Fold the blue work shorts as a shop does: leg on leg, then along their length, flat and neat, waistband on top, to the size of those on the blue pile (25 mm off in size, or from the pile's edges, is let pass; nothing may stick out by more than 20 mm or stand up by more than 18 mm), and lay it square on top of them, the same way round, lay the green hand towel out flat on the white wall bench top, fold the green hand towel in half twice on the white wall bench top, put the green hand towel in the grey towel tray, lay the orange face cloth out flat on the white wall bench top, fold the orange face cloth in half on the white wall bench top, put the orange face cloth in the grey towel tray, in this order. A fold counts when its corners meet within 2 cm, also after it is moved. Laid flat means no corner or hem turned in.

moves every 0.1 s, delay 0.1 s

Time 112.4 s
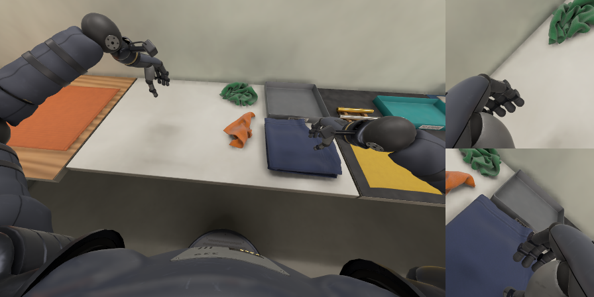C554 R577600334500599512503488599037t515521624i521573625m504573625r487574621l472575609e633571250 L441579377500600500473500404060t514491624i521416625m504416626r487416621l472413609e382550296 E506554

R465485519501495499500t500494500i500505500m500505500r500505500l500505500e480515544
R465485519501495498500e478512544
R465485519501495498500t500496500i500504500m500504500r500504500l500504500e477509542
R465485519501495499500t500497500i500503500m500503500r500503500e475505540
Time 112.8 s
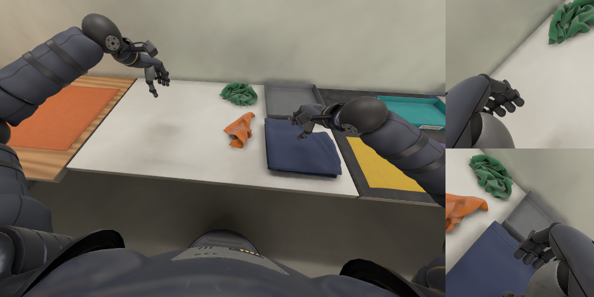C554 R562594342501599514494486599048t515515624i521578625m504578625r487579621l472580609e624577269 L441579377500600500473500404060t514491624i521416625m504416626r487416621l472413609e382550296 E506554

R465486519501496499500t500496500i500504500m500504500r500504500l500504500e474503538
R465485519502496499500e473500536
R465485519502495499500t500496500i500504500m500504500r500504500l501503500e473497533
R467486517501495500500
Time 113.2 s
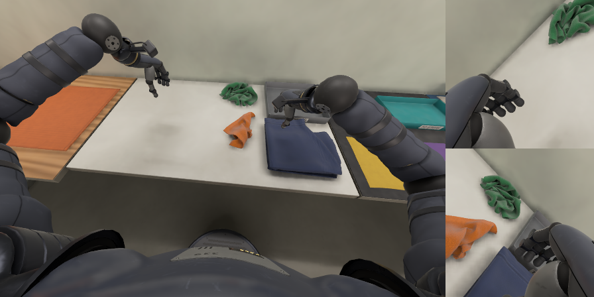C554 R547587351502599516487485598056t514512624i521582625m504582625r487583621l472585609e612577285 L441579377500600500473500404060t514491624i521416625m504416626r487416621l472413609e382550296 E506554

R480491511l500502500
hold
R500500500
R501500499
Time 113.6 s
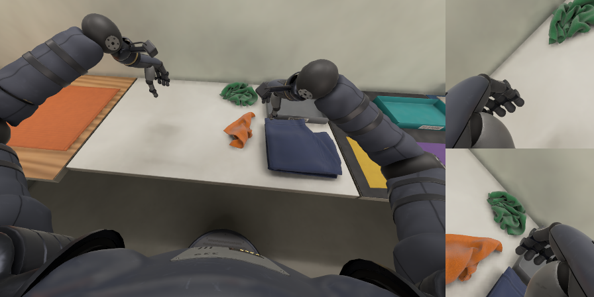C554 R540584355502599516484485597060t514509624i521584625m504584625r487585621l472587609e608576290 L441579377500600500473500404060t514491624i521416625m504416626r487416621l472413609e382550296 E506554

hold
hold
R500501500
R501501500
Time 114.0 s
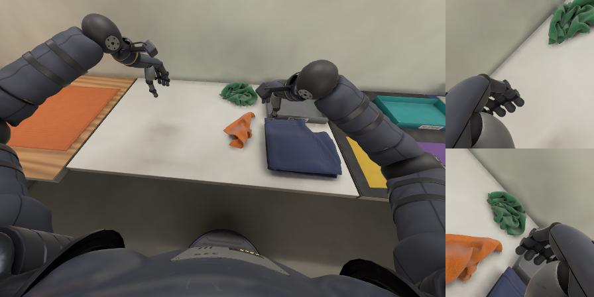C554 R540584354501599516484484597060t514509624i521584625m504584625r487585621l472587609e608576290 L441579377500600500473500404060t514491624i521416625m504416626r487416621l472413609e382550296 E506554

hold
hold
hold
B500500503
B500500511
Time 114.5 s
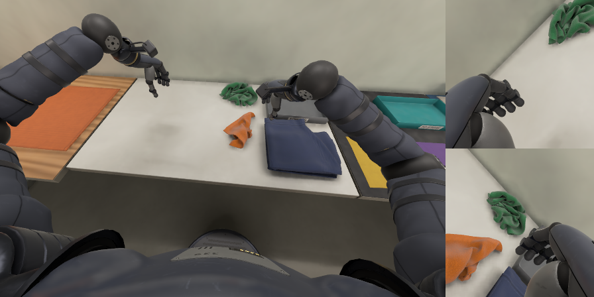C554 R540585355501599516484484597060t514509624i521584625m504584625r487585621l472587609e608576290 L441579377500600500473500404060t514491624i521416625m504416626r487416621l472413609e381550296 E506554

B500500524
L498500500 B500500536
R498500500 B500500547
R498500500 L498500499 B500500557
